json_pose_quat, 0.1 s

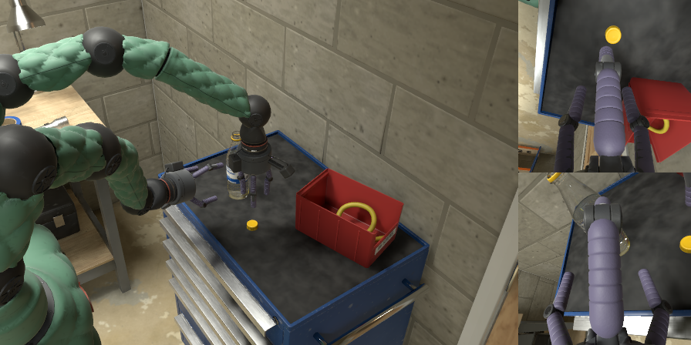R 597 145 130, 94 21 -27, 21 -98 -1, 101. L 648 15 135, 0 0 -100, 61 79 0, 56. Camera 77 -843 986, 45 66 -60, 83 -56 0
{"right": {"position": [0.597, 0.145, 0.130], "rotation": [0.067, -0.794, -0.084, -0.599], "gripper": 0.101}, "left": {"position": [0.648, 0.015, 0.135], "rotation": [0.000, 0.324, 0.946, -0.001], "gripper": 0.056}}

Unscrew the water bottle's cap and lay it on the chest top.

{"done": true}
